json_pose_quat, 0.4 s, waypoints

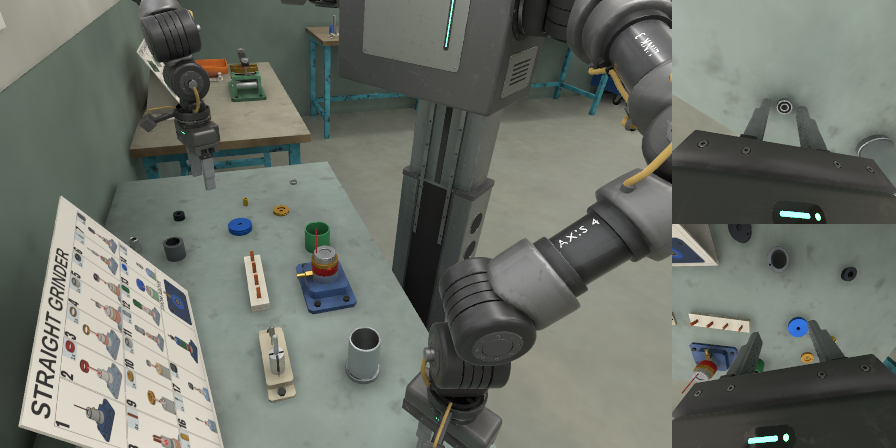R 420 -301 182, 0 0 -100, -18 -98 0, 65. L 492 361 22, 0 0 -100, 0 -100 0, 38. Base. Camera 822 460 607, -61 -56 -55, -68 73 2
{"right": {"position": [0.420, -0.301, 0.182], "rotation": [0.000, 0.996, -0.089, 0.002], "gripper": 0.065}, "left": {"position": [0.492, 0.361, 0.022], "rotation": [0.001, -1.000, 0.001, 0.001], "gripper": 0.038}, "base": [0.000, 0.000, 0.000]}

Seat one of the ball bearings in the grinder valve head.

{"left": {"position": [0.492, 0.361, 0.015], "rotation": [-0.002, -1.000, 0.001, -0.001], "gripper": 0.018}}
